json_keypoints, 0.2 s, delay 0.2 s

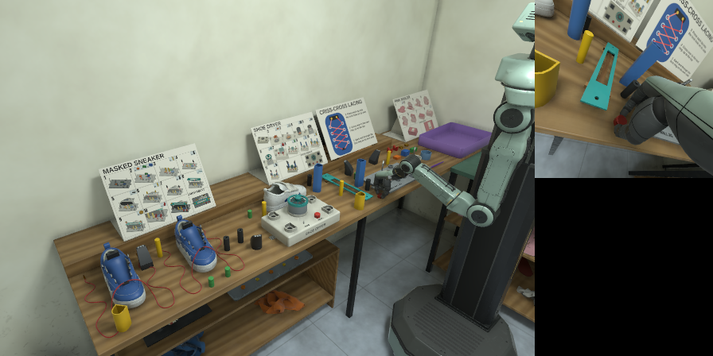R 104 -462 23, -2 -5 -100, -27 -96 6, 9, tips 19 36 148, 21 76 149, 8 53 84, -13 49 74. Base. Camera 1505 422 952, -54 -70 -47, -79 62 -1
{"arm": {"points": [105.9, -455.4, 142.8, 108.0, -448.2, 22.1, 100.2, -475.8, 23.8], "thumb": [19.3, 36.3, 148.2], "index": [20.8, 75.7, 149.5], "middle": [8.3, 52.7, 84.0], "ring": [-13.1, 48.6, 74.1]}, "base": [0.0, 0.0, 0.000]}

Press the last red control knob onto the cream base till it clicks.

{"arm": {"points": [124.6, -456.5, 192.7, 125.1, -453.6, 72.3, 121.8, -473.3, 73.5], "thumb": [20.7, 51.5, 143.8], "index": [22.6, 61.5, 144.8], "middle": [8.4, 52.5, 77.7], "ring": [-13.2, 49.8, 69.5]}}
